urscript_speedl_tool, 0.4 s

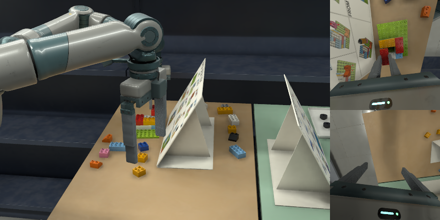R -52 472 882, 0 100 0, 44 0 90, 128. L -56 700 1631, 0 100 0, -100 0 1, 25. Base. Camera 1604, -1 40 91, 100 2 0

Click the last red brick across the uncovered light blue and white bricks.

speedl(in_tool([0.000, 0.000, 0.000, 0.00, 0.00, 0.00]), a=5) # right
rq_move(0) # right
speedl(in_tool([-0.001, -0.003, 0.045, 0.00, 0.00, 0.00]), a=5) # left
rq_move(255) # left
set_base([0.000, 0.000, 0.000])
